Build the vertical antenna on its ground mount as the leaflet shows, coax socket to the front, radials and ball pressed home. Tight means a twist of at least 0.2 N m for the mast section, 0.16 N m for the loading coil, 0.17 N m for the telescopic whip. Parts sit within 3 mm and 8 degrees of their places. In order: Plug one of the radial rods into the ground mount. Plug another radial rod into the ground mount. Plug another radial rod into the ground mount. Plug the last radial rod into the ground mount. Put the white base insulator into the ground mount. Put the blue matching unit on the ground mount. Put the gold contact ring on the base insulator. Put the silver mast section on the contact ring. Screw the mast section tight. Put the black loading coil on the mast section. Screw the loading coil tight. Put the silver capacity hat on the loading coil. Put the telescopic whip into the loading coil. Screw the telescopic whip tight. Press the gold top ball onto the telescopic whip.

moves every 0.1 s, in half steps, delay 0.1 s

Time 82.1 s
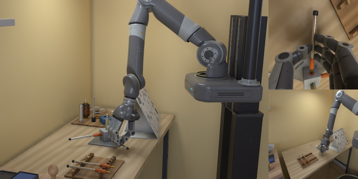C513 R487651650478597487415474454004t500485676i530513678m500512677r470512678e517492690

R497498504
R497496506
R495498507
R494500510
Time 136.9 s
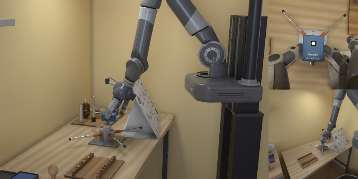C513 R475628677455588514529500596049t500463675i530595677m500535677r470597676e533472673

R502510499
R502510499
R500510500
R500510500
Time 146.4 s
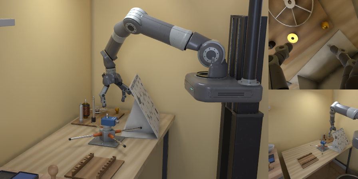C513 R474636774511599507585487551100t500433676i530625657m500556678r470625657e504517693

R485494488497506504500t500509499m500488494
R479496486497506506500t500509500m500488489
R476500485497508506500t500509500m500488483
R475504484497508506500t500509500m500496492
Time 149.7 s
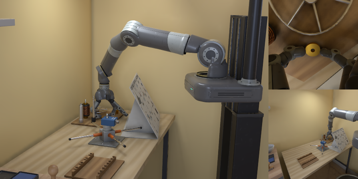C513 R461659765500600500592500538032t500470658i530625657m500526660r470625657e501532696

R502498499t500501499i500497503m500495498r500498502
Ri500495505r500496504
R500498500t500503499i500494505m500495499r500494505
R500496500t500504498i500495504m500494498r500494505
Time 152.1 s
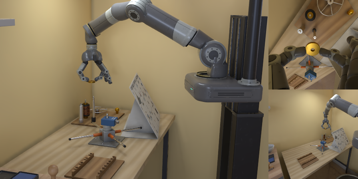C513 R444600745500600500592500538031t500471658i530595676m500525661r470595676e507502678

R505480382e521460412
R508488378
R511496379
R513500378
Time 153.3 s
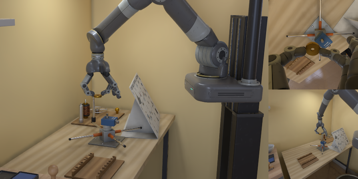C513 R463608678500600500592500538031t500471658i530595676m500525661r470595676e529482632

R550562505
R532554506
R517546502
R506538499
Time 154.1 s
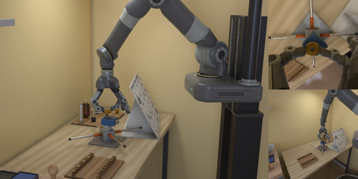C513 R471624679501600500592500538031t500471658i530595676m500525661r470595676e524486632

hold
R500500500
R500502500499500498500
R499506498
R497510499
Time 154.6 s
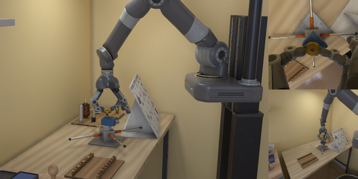C513 R471624679501600500592499538031t500471658i530595676m500525661r470595676e524486632

R500510500
R500508500
R500510500
R501510502
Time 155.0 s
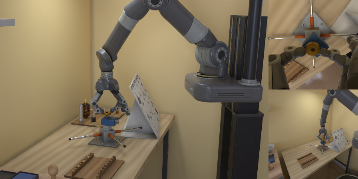C513 R471626678501600499592499538031t500471658i530595676m500525661r470595676e523488632

R501510502
R500508500
R500508500
R500510500
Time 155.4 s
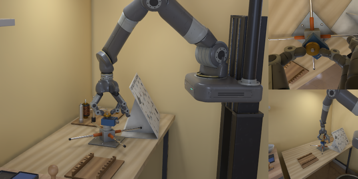C513 R471629679501600500592499538031t500471658i530595676m500525661r470595676e521489633

R500510500
R500510500
R500508500
hold
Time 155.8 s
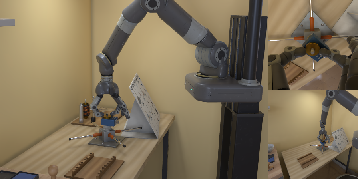C513 R471631679501600499592499538031t500471658i530595676m500525660r470595676e520490633

R500502500
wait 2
R500500500499502498500t500504498m500493497
Rt500501500m500499500
R500500500500502500500t500498500m500502500
Rt500497500m500503500
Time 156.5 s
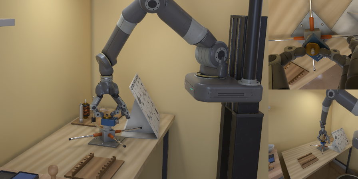C513 R471631679502600499593498538031t500471658i530595676m500525661r470595676e520491633

Rt500495500m500505500
Rt500492501i500511494m500509500r500511494
Rt500494500i500517491r500517491
Rt500497499i500517491r500519489
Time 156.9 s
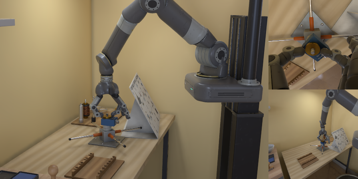C513 R471631679502600499593499537040t500466658i530596675m500530661r470597675e520491633

R498496501t500499499i500516490r500516489
R494476501i500514490r500510492
R487456500i500511491r500509492
R480450506500502500500r500506494
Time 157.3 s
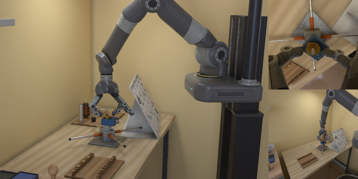C513 R470629679502600499593499537048t500463658i530618663m500535661r470618663e521490633

R475454518500510500500t500503500i500503497m500496499r500505496
R463468546500524500500t500504500m500495499
R454482576500536500500
R446496599500546500500t500504500m500496500
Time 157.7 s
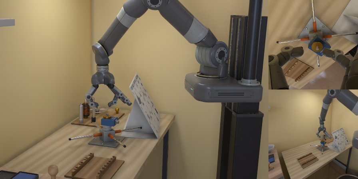C513 R464619683501600499596499528044t500465658i530621660m500532660r470625656e522488634

R442500608501552502500i500503497m500498500r500499501
R439502611501554502500t500505499i500501499m500495498r500497503
R439502611501554502500t500501500i500503497m500498500r500499500
R440502613502554504500t500503499i500501499m500494498r500498502
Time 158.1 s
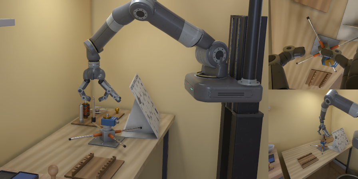C513 R451618706502600499599498490036t500469658i530621661m500529660r470624657e509501644

R441502610502554504500t500501500i500504496m500499500r500501499
R442502608502552504500t500500501i500505496m500502501r500502498
R445504601502548504500t500499501r500501499
R455512582502538504500r500503497
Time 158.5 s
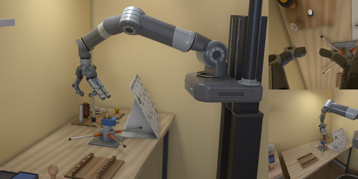C513 R438619731501600500587499450032t500471657i530620661m500526659r470623659e499518661

R467522558502528504500i500504496
R481532533502516504500
R491536514500506504500i500503497
R496524502i500504496
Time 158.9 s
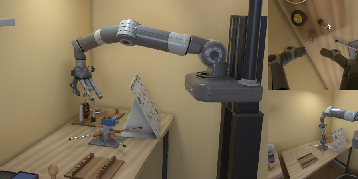C513 R430623744501600500573499432035t500470658i530622660m500528660r470622659e496530676

Ri500503497
hold
hold
R500522500
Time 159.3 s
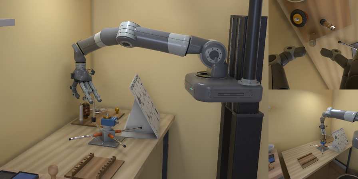C513 R430626745500600500572500431035t500470658i530621660m500528660r470622659e496532676

R500544500i500503497
R500560500
R499564498
R499558498i500503497
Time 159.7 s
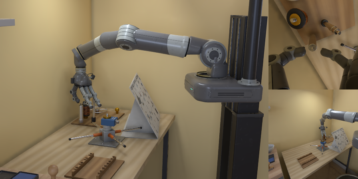C513 R430635745500600500572500431035t500470658i530620661m500528660r470622659e495536677

R497550499t500504500i500505495m500496500r500502498
R500542500t500512500m500488500
R501532502
R500516500t500510500m500489500
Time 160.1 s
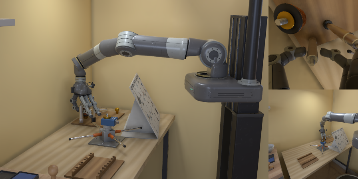C513 R429647745500600500573500431029t500473658i530619662m500525660r470622660e495543679

Rt500499498i500505495m500496497
Rt500505495i500502498m500484491r500499500
R502504499t500512491i500499501m500474483r500496503
Rt500516490i500495504m500473483r500493505
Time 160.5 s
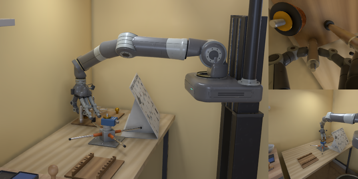C513 R429648745499600500573500431020t500476658i530619662m500519660r470621661e495545679

Rt500518491i500494504m500472484r500494504
Ri500494505r500496503
Ri500494504
R500496500t500517491i500492505r500501499
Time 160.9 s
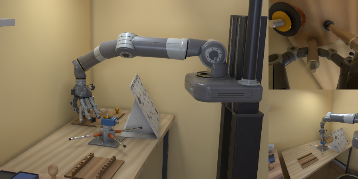C513 R429649745499600500573500431018t500477657i530611668m500518659r470607671e494544679

R500480500
R500458500500496500500
R503440494500480500500i500495502m500472482
R509432486500462500500
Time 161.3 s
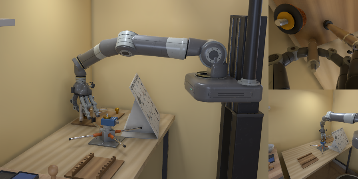C513 R429644745499600500574500432018t500477657i530604672m500518660r470604673e495541678

R513426477500438500500i500496502
R516420471499418498500i500494503r500505497
R520418469499408498500e519420476
R519416467499406498500e526418477
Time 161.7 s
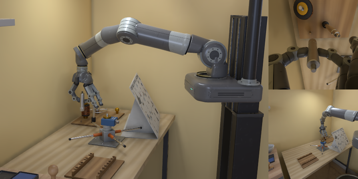C513 R432628740499600500596501471018t500477657i530599674m500518660r470603673e497525673

R519414467499406498500
R519414467499404498500
R521414466499404498500
R521414466499404498500
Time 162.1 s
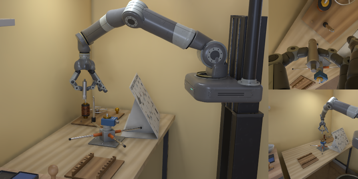C513 R437609733499600499590501543018t500477657i530595676m500518660r470608670e504506669

R519414467499404498500
R520414469499404498500
R520414469499406498500
R519414467499406498500
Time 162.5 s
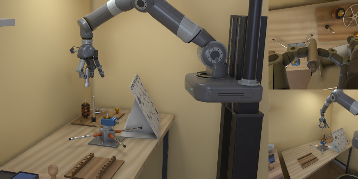C513 R441591726499600499536501593018t500477657i530595676m500518660r470608670e515489669

R519416467497404499500
R519422467497404499500
R522434468499404498500
R522450464499406498500
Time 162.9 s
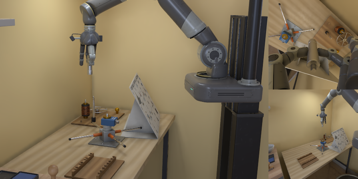C513 R446571717499600499455501589018t500477657i530595676m500518660r470608670e530474670

R522470464499406498500
R523486463498404501500
R524504460498404501500
R525516457500406500500
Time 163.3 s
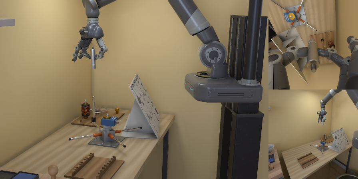C513 R452565709499600498406500535018t500477657i530595676m500518660r470608670e539468671

R526530455499406498500
R527542456499406498500
R527554456498406501500
R528562454498406501500
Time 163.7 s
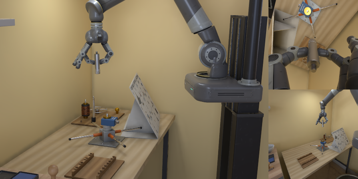C513 R457572701501600498404500472018t500477657i530595676m500518660r470608670e543466672

R528566454498406501500
R528570454499404503500
R529572453499404503500
R529572453499406503500
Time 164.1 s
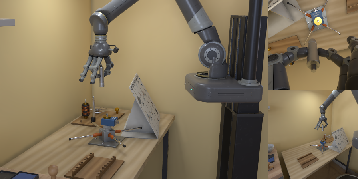C513 R464589689501600498457499410018t500477657i530595676m500518660r470608670e544465673

R527566456499414503500
R523560463498424501500
R517554473498444501500t500516492i500499500m500471481
R511552483498464501500
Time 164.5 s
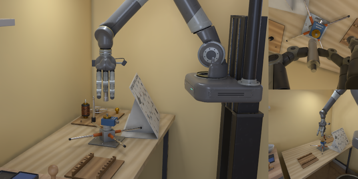C513 R469602681501600498514498401018t500477657i530595676m500518660r470608670e542467675

R506546490500482500500
R503538496
R501520497
R500504500499500503500
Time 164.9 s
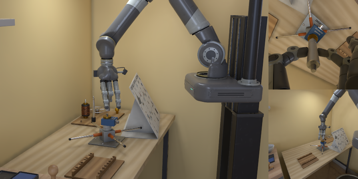C513 R471613678501600498530498405018t500477657i530594676m500518660r470608670e537470677

hold
R501498502500500500500
R500500500
hold
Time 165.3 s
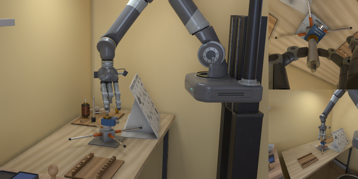C513 R471613678500600498531498405018t500477657i530594676m500518660r470608670e536471677

R502502499e496502493
R499506498499500498500
R499508498
R500510500
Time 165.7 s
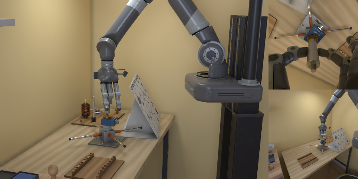C513 R471614678501600497531497405018t500477657i530594676m500518660r470608670e535471676

R500510500
R500508500
R500508500
R500508500
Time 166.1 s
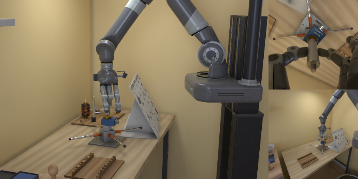C513 R471616678501600497531497405018t500477657i530594676m500518660r470608670e534472677

R500506500
hold
hold
R500502500500546500500t500513494m500475484
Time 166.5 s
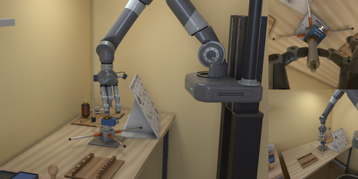C513 R471617678501600497530497405018t500477657i530594676m500518660r470608670e533473677

R500502500500592500500t500510496m500479487r500499500
R500502500500608500500t500508497m500482489
R500502500500610500500t500507498m500484491
R501502502500610500500t500506498m500486492r500496502
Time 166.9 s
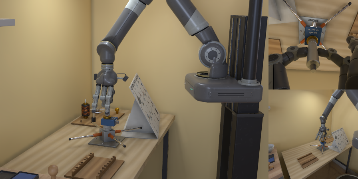C513 R471617678499600497466497406018t500477657i530594676m500518659r470606671e533472672

R503502501500608500500m500487493r500494503
R503502501500608500500t500505499r500494503e495502453
R503502501500608500500m500488493r500495503
R503502501500608500500r500495502
